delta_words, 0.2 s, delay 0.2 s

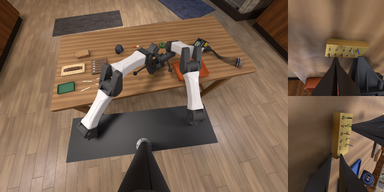R 83 665 517, -77 63 -12, -63 -78 -5, 15. L 67 642 457, 47 86 20, -38 0 92, 0. Camera 681, 0 93 38, 100 0 0

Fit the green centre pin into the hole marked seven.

R right 0 close 1 L down 6 tipnear 1 tipleft 1
